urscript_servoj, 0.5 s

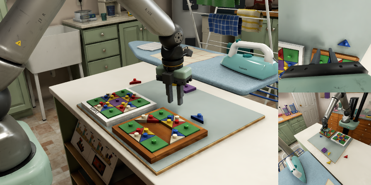R joints 6 36 3 99 -2 43 -20, 587 -34 70, 5 0 -100, 30 -95 1, 28. Torso joints 541. Base. Camera 35 -685 473, 49 78 -40, 83 -56 -7
servoj([0.1043, 0.6236, 0.0548, 1.7219, -0.0407, 0.7454, -0.3413])
rq_move(190)
set_torso([0.541])
set_base([0.000, 0.000, 0.0000])

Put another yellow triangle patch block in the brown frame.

servoj([-0.1131, 0.7886, -0.0136, 1.4051, -0.0128, 0.8600, 0.0224])
set_base([0.000, 0.000, 0.0001])
